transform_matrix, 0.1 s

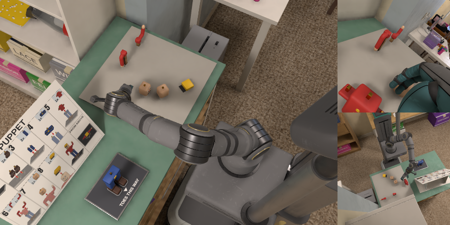R 527 6 99, 19 2 -98, 8 -100 0, 52, tips 12 7 105, 18 72 106, 3 71 105. Base. Camera 124 475 1198, 18 -41 -89, -88 -47 3
matrix: 0.978 0.081 0.192 0.527 0.080 -0.997 0.017 0.006 0.193 -0.002 -0.981 0.099; gripper: 0.052; thumb: 0.012 0.007 0.105; index: 0.018 0.072 0.106; middle: 0.003 0.071 0.105
base: 0.000 0.000 0.000

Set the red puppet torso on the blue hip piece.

matrix: 0.978 0.082 0.193 0.529 0.080 -0.997 0.017 0.006 0.194 -0.001 -0.981 0.096; middle: 0.003 0.072 0.105
